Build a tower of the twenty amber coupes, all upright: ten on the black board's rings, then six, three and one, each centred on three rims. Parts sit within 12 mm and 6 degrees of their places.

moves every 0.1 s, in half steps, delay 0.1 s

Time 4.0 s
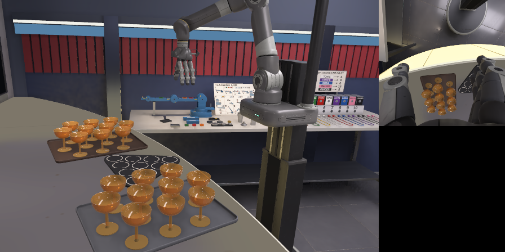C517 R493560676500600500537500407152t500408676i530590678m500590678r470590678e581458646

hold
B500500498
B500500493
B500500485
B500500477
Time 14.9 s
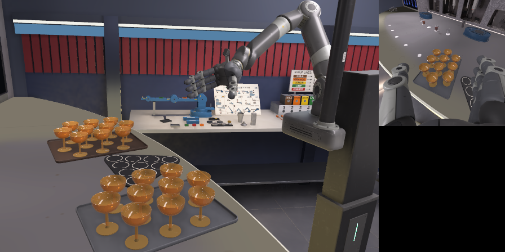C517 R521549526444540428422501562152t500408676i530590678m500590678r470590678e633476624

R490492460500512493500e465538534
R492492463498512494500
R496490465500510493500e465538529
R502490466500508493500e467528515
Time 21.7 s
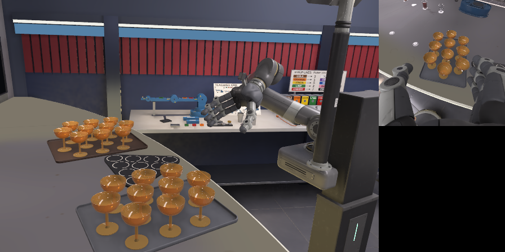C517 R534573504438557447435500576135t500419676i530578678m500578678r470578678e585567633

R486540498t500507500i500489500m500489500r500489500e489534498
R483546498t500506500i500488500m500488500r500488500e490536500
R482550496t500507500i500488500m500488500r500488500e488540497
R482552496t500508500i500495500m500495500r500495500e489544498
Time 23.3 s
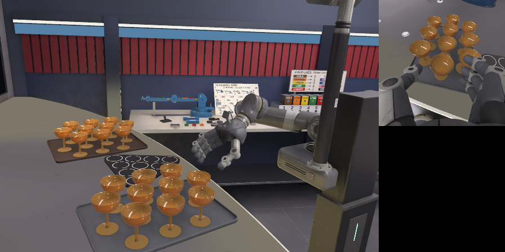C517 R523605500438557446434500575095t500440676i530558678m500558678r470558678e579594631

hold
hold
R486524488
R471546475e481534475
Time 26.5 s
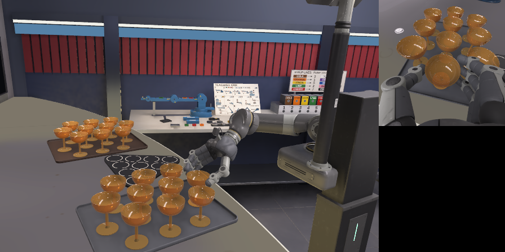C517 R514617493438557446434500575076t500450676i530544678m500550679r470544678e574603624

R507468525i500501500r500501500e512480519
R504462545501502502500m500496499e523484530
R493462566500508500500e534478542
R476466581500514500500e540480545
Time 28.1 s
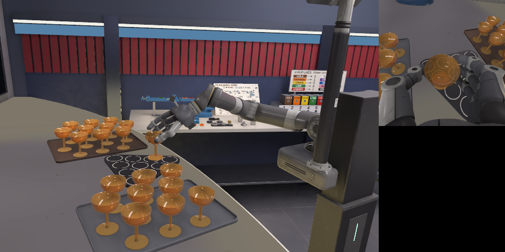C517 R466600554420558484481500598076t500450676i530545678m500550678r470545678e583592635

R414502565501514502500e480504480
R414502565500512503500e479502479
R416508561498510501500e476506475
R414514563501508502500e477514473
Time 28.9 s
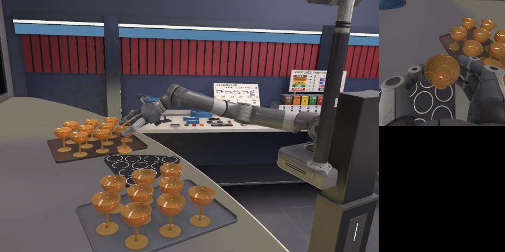C517 R430607581419558494493500600076t500450676i530545678m500550678r470545678e573595623

R465526517
R482518506
R493508500
hold
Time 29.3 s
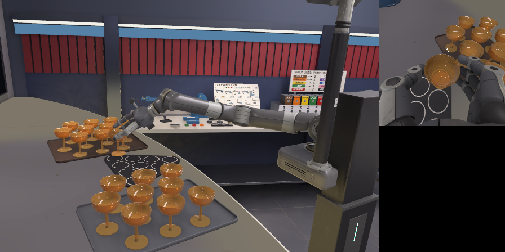C517 R425611584419558496495500600076t500450676i530545678m500550678r470545678e571596620

hold
R502500499
hold
hold
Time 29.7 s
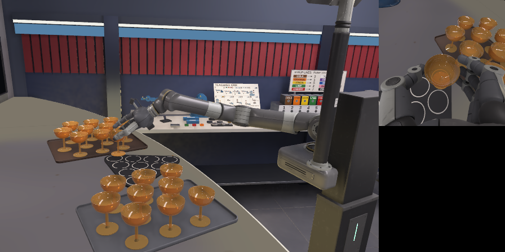C517 R425611584418558496495500600076t500450676i530545678m500550678r470545678e571596620

hold
R486508498
R474518495498498501500
R475524494
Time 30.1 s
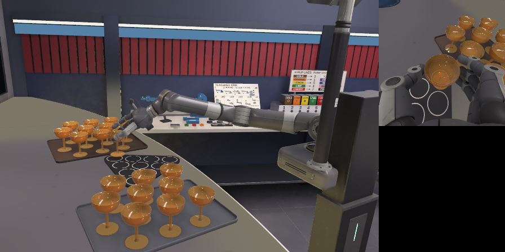C517 R422613583418557495494500600076t500450676i530545678m500550678r470545678e569596618

R486520498
R494512502
R497510500
hold
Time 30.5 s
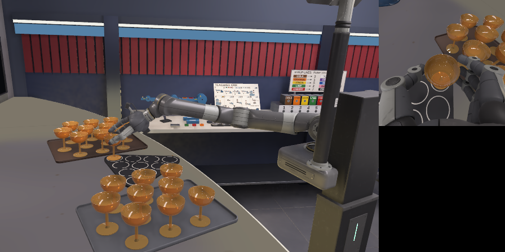C517 R419617583418557495494500600076t500450676i530545678m500550678r470545678e568597616

R502504499
Re499508498
hold
hold
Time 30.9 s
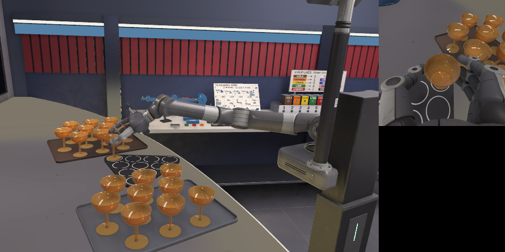C517 R419617583418557495494500600076t500450676i530545678m500550678r470545678e568599616

hold
Rt500501500m500498500
Rt500501500m500500501
R500498500t500498500i500502500m500502500r500502500
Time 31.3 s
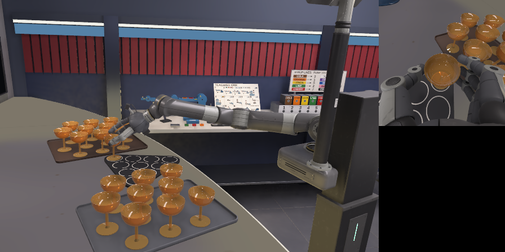C517 R419617583418557495494500600077t500450676i530545678m500550678r470545678e568598616

Rt500497500i500503500m500503500r500503500
Rt500495500i500505500m500504500r500505500
Rt500492500i500510500m500507500r500510500
R507496500t500491500i500511500m500507500r500511500
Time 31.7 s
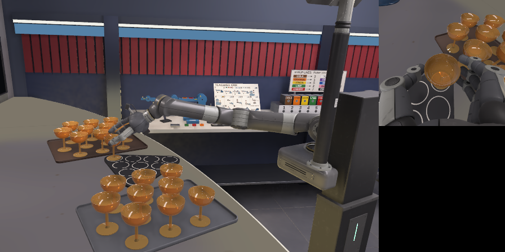C517 R419617583418557495494500600085t500446676i530550678m500554679r470550678e568598616

R516494501i500509500m500504499
R531488501
R547482499
R567480492502496499500e536506548
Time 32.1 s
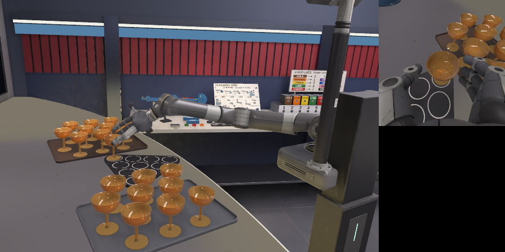C517 R426615583418557495494500600095t500439676i530558678m500558678r470558678e572598622

R583480484502490499500e544510554
R593482474499484498500e551512557
R596482464499480498500e549508551
R594484451499480498500e546506543
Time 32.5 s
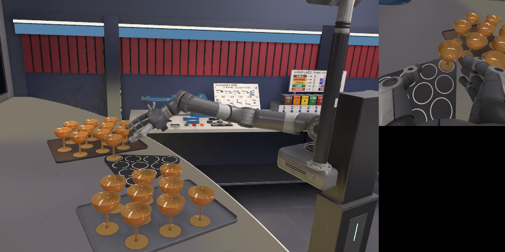C517 R446611577419557487484500599096t500439676i530558678m500558678r470558678e583601634

R591488441500478497500e538506534
R586488435500478497500e529500525
R581488428499480498500e522498519
R575490423499482498500e514498512
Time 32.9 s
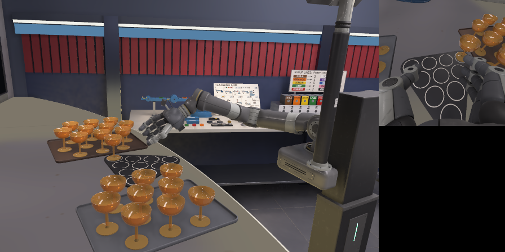C517 R465608563421557475470500595096t500439676i530558678m500558678r470558678e590602640

R572490420500482497500e502490503
R570488417500484497500e497486500
R567490413499486498500e490484493
R565490410500488500500e483480488
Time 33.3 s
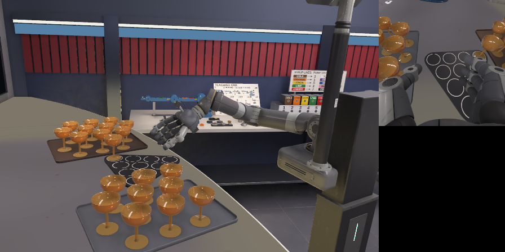C517 R481606545425557466459500591096t500439676i530558678m500558678r470558678e590600641

R563490411500490500500e478476481
R562490410499492498500e473470478
R560492411499494498500e469474476
R551496421502496499500e467472473
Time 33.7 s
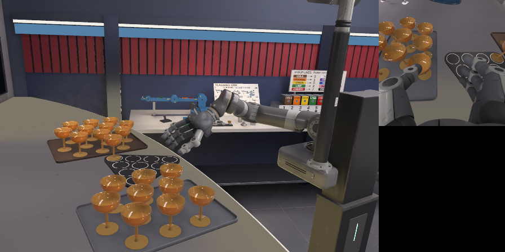C517 R494604525427557462454500589096t500439676i530558678m500558678r470558678e584594636

R539496432502496499500e467474470
R522502450500496500500
R509510468
R501506484
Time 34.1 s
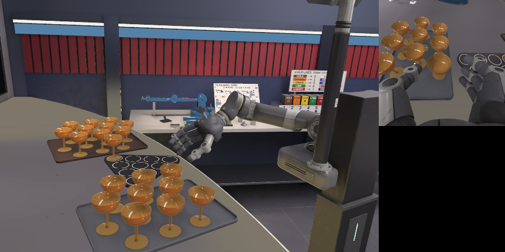C517 R500605513428557461453500588096t500439676i530558678m500558678r470558678e579591631

R501500494
hold
hold
hold
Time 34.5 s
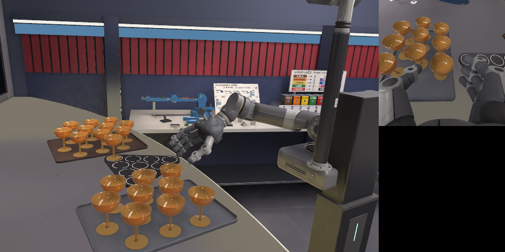C517 R500605513428557461452500588096t500439676i530558678m500558678r470558678e579590630

hold
R483524491
R465548484e484542482
R459556479e481548475
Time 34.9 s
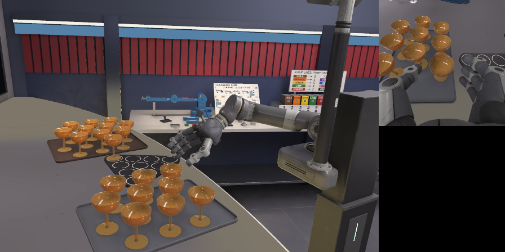C517 R496610511428558461452500588096t500439676i530558678m500558678r470558678e577595628

R464548479e483542475
R477534487e491526484
R487522493
R493510498
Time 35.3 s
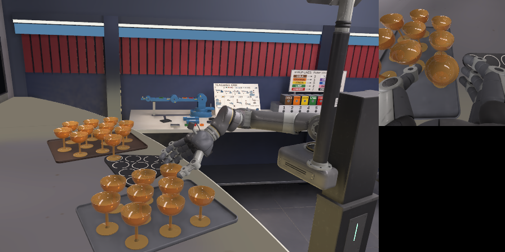C517 R490618507428558461452500588096t500439676i530558678m500558678r470558678e574601624

hold
hold
hold
hold
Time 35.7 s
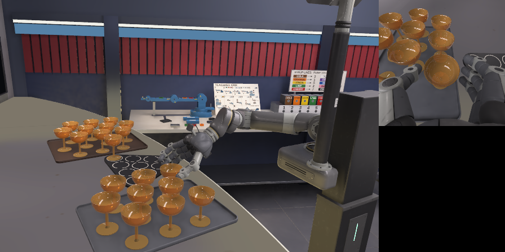C517 R490618507428557461452500588096t500439676i530558678m500558678r470558678e574601624

Rt500509499i500491500m500491500r500491500
Rt500503499i500499500m500499500r500499500
Rt500506500i500498500m500497500r500497500
Rt500504500i500495500m500495500r500495500
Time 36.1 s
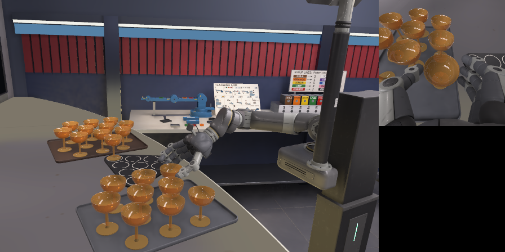C517 R490618507428557461452500588088t500444676i530555678m500555678r470554678e574601624

Ri500495500m500495500r500495500
Rt500504500i500495500m500495500r500495500
Rt500501500i500499500m500499500r500499500
Rt500505500i500498500m500497500r500498500
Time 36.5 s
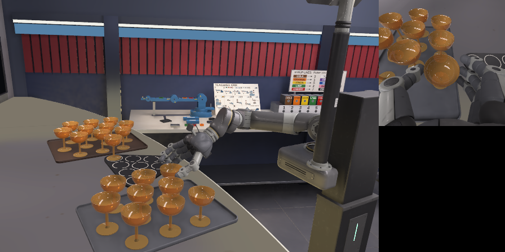C517 R490618507428557461452500588081t500447676i530550678m500551678r470549678e574601624

Rt500509500i500496500m500495500r500496500
Rt500512499i500494500m500493500r500494500
hold
Rt500511498i500494499m500488499r500494499
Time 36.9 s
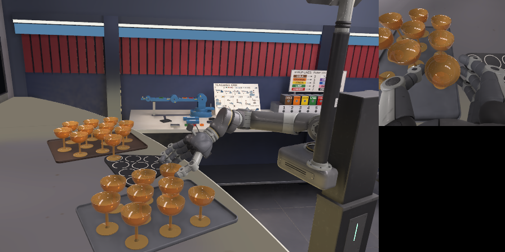C517 R490618507428557461452500588077t500451676i530546678m500552678r470545678e574601624

Rt500508499m500489499
Rt500505500i500499500m500490500r500499500
Rt500503500m500491499
Rt500502500i500502501m500492500r500502501
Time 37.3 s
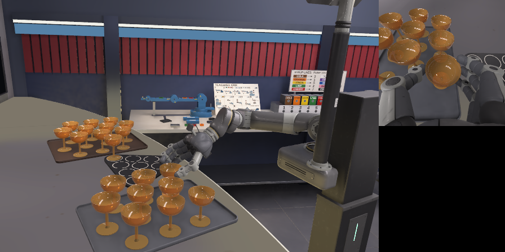C517 R490618507428557461452500588078t500451676i530543678m500552678r470542678e574601624

R500496500t500502500i500502500r500502500
R500490500499500498500t500502500i500502500m500493500
R499478506t500502500r500502500
R497462512t500502500e503480508
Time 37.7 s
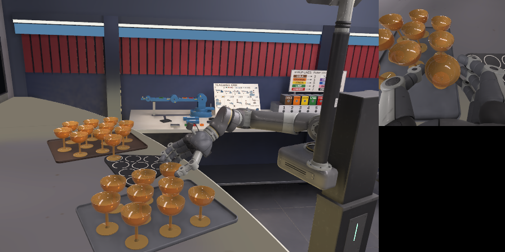C517 R490616508428558461452500588078t500450676i530545678m500551678r470544678e574599625

R486456528500502500500e507480512
R470460550500510500500t500504500m500492499r500499500e512476516
R455468570500518500500t500505500i500499500e512478516
R445476577500526500500t500506499m500491499e507480510
